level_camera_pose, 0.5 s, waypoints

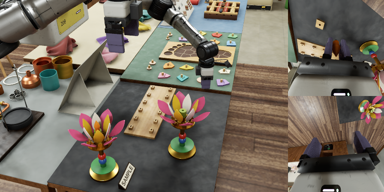R -65 326 753, 0 100 0, 31 0 95, 94. L 250 807 1294, 1 100 -1, -5 -1 -100, 21. Base. Camera 975, -3 55 83, 100 5 0
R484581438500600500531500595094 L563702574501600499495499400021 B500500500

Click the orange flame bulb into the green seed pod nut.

L552676533501600499495499400013
